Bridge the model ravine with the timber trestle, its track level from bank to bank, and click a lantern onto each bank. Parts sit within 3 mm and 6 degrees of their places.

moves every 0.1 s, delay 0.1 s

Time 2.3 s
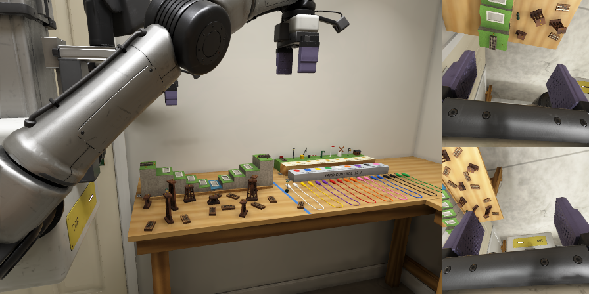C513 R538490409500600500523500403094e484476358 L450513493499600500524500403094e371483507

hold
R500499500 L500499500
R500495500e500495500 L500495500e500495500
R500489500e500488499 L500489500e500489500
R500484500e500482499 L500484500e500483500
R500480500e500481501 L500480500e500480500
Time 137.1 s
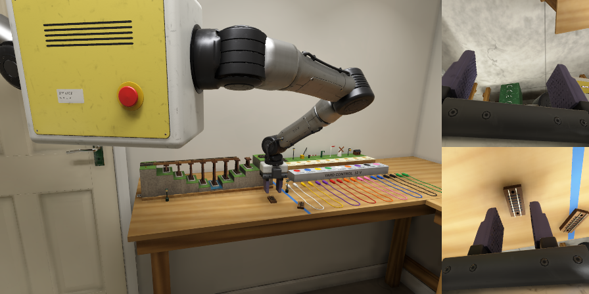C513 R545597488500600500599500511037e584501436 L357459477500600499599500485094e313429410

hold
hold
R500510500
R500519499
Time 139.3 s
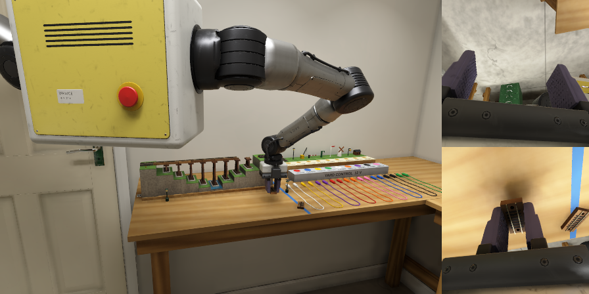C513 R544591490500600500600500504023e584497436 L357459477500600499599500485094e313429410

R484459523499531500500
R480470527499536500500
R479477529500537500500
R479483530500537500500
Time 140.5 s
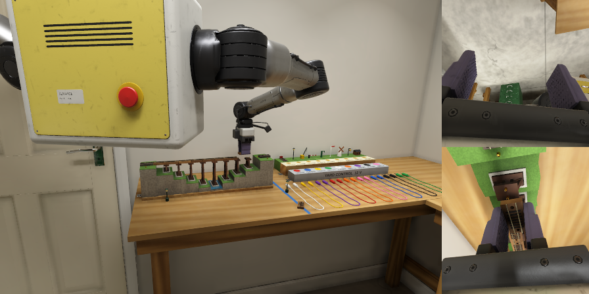C513 R519568524500600500524500403023e562493461 L357459477500600499599500485094e313429410

R499505502
R500504500501500500500
hold
hold
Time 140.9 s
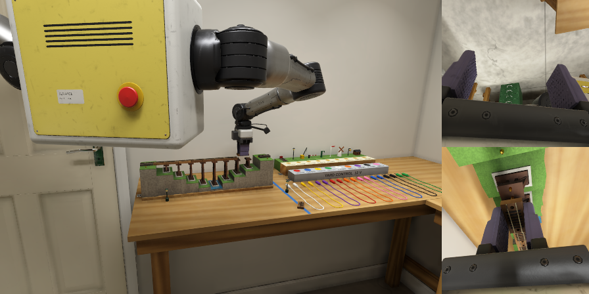C513 R519570525500600500523500403023e562494462 L357459477500600499599500485094e313429410

hold
R500501500
R500503500
R500504500
R500504500
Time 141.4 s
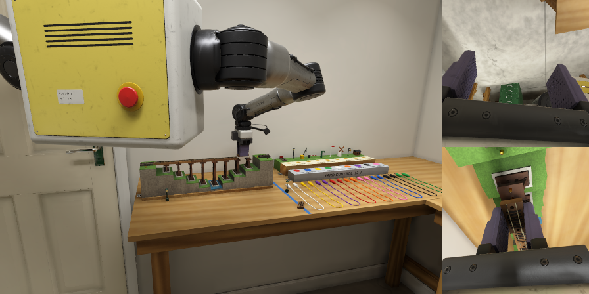C513 R519571525500600500523500403023e562495462 L357459477500600500599500485094e313429410

R500503500
R499503500
R499503500
R500504500
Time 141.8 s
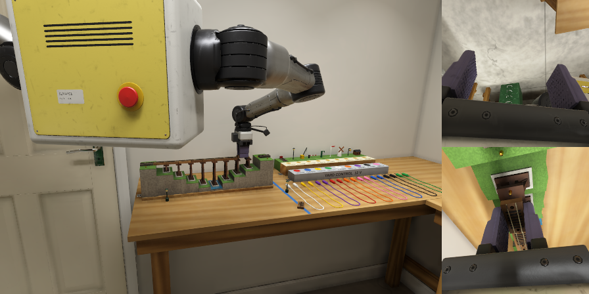C513 R518572525500600500523500403023e561495462 L357459477500600499599500485094e313429410

R500504500
R500504500
hold
hold
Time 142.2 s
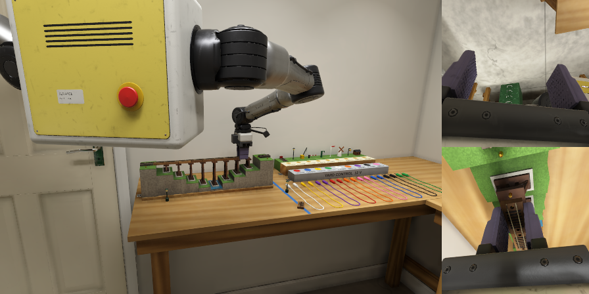C513 R518574525500600500523500403023e561496462 L357459477500600499599500485094e313429410

R500501499500500500510
R500501499500500500509
hold
hold
hold
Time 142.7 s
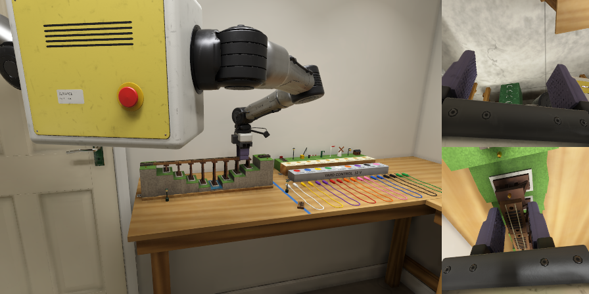C513 R518574525500600500523500403033e561497462 L357459477500600499599500485094e313429410

hold
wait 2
R500491499
R501483495500499500500
R505483483500495500500
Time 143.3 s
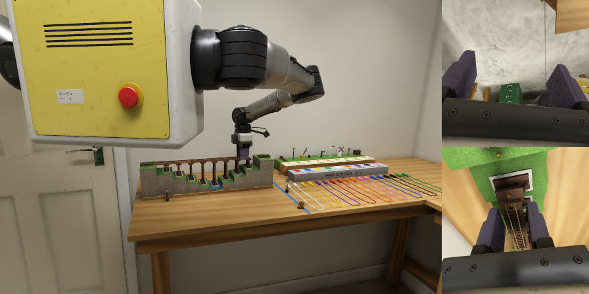C513 R518573525500600500523500403032e561496462 L357459477500600499599500485094e313429410

R509491470500491500505
R519503460499486500500
R530513456499481500500
R540523457500476500500
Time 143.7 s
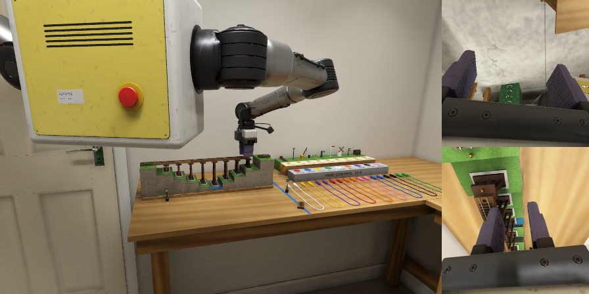C513 R525569511500600500539500408032e574493450 L357459478500600500599500485094e313429410

R545528460500472500500e529504462
R548530462499470500500e525504463
R549530464500470500500e522506463
R549531464500472500500e519505465
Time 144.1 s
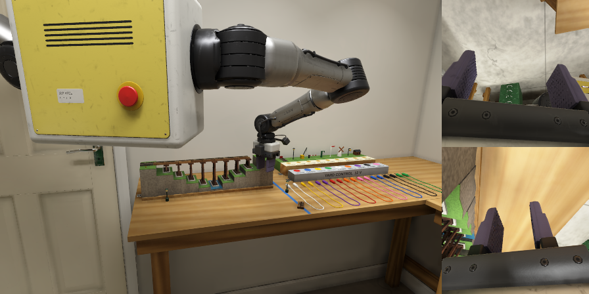C513 R544581494500600500573500431037e586495434 L357459477500600500599500485094e313429410

R547529466500474500500e516504467
R541524471500480500500
R533520475500485500500
R523514483500490499500
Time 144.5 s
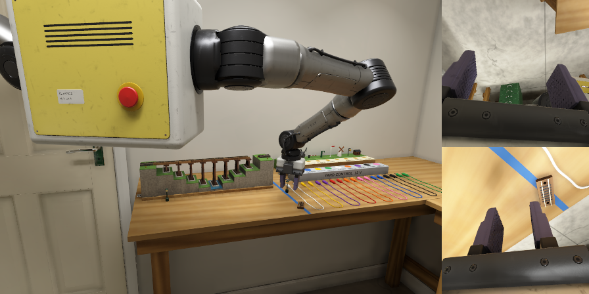C513 R561592482499600500590501457037e591496424 L357459477500600500599500485094e313429410

R515510489500495499500
R509506494500498500500
R506503496500499500500
hold
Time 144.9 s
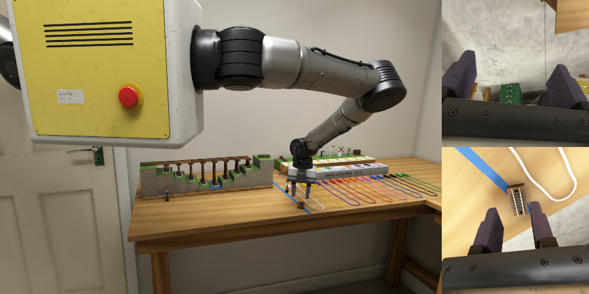C513 R569597476500600500594500467037e593497418 L357459477500600499599500485094e313429410

hold
hold
R500510500
R500520500500499500500
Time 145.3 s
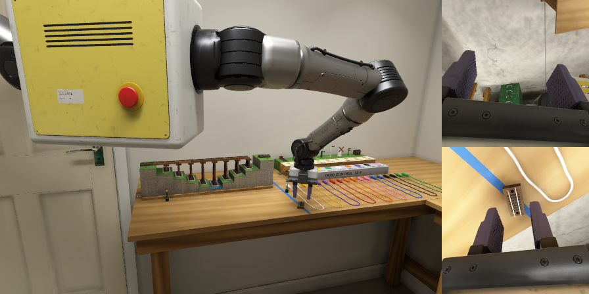C513 R570598476500600500594500467037e593498419 L357459477500600499599500485094e313429410

R499522500
R499517501
R500509501
hold
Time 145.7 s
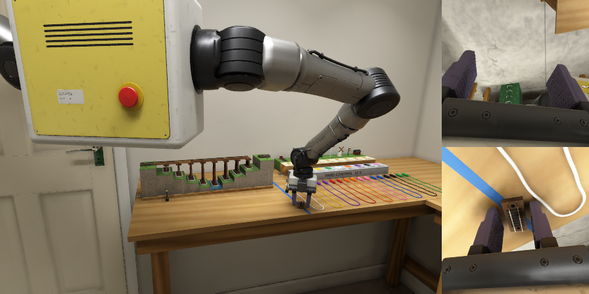C513 R570606476500600500595500468037e591502422 L357459477500600499599500485094e313429410

hold
R500501499500500500463
hold
hold
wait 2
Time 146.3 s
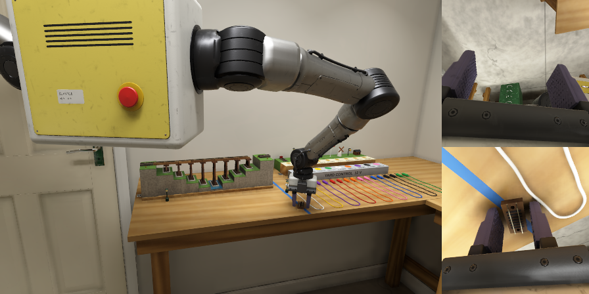C513 R570606476500600500595500468028e591502422 L357459477500600499599500485094e313429410

hold
R500499501
hold
hold
hold
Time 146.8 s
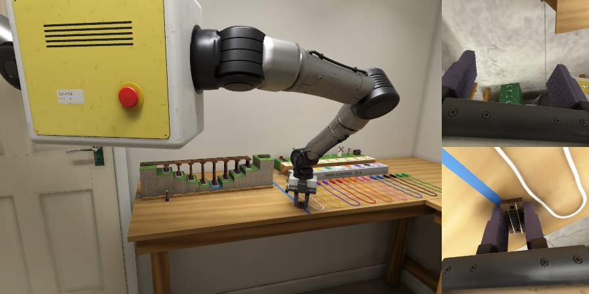C513 R570606476500600500595500468023e591502422 L357459477500600500599500485094e313429410

R500491500
R499480501
R494469507500504500500
R486463515500509500500
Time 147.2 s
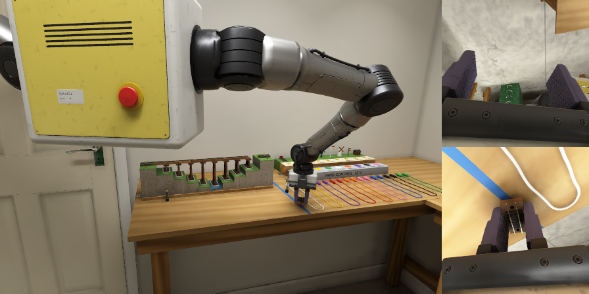C513 R569600477500600500594500467023e592500420 L357459477500600499599500485094e313429410

R475461526499516500500e496486516
R466463535499522501500e490486529
R461466542500526501500e485491536
R460470542500529500500
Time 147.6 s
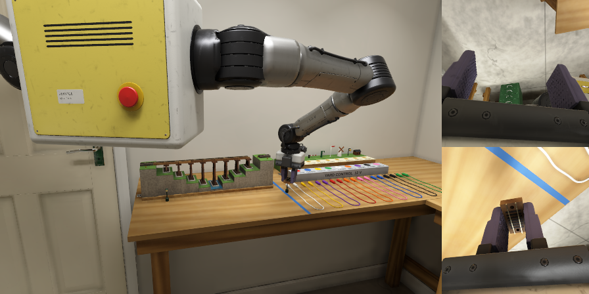C513 R555582491500600500579500439023e589493430 L357459477500600500599500485094e313429410

R459472543500531500500
R459473544500530500500
R462476546500528500500
R467480547500526500500
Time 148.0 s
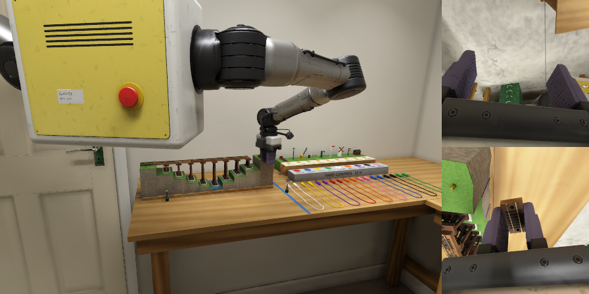C513 R538571510500600500546500411023e578492446 L357459477500600499599500485094e313429410

R476487545500520500500
R486495538500513500500
R493503527501508500500
R496506516501504500500
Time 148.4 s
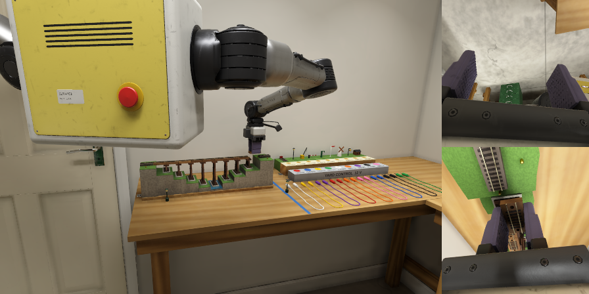C513 R530568526499600499525500403023e566493458 L357459478500600500599500485094e313429410

R499507507501502500500
R500506502
R501504500500500500500
hold
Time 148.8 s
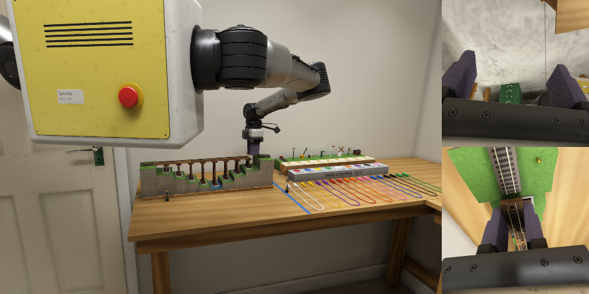C513 R530570528499600500523500403023e565494459 L357459477500600499599500485094e313429410

hold
hold
R500501500499500504500
R500502500498500507500
R501503500499500507500
